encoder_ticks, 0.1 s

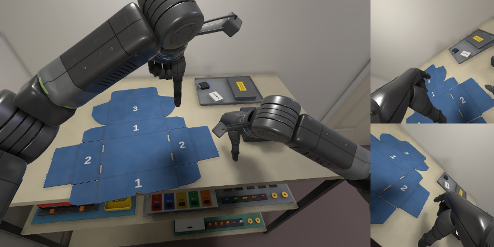R joints 44 54 -36 135 42 -94 54, 420 -226 90, 0 0 -100, 100 2 0, 71, tips 15 -12 123, 15 105 124, 6 43 74, -10 40 66, -21 39 60. L joints 92 0 -61 90 46 -112 70, 498 -79 253, 0 0 -100, -100 1 0, 72, tips 15 12 123, 15 -106 124, 6 -43 75, -10 -40 68, -21 -39 61. Torso joints 238. Base. Head -13 42. Camera 120 -21 526, 66 -16 -73, -22 -98 2
2545,2665,1634,3582,2530,974,2664,71,15,-12,123,15,105,124,6,43,74,-10,40,66,-21,39,60,3093,2043,1354,3069,2568,779,2845,72,15,12,123,15,-106,124,6,-43,75,-10,-40,68,-21,-39,61,238,0,0,2048,1904,2522

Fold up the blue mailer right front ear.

2525,2688,1643,3584,2577,1070,2570,57,15,-1,125,15,95,125,6,43,74,-10,40,66,-21,39,60,3079,2144,1323,3155,2638,882,2767,72,15,12,123,15,-106,124,6,-43,75,-10,-40,67,-21,-39,59,237,0,0,2048,1904,2522
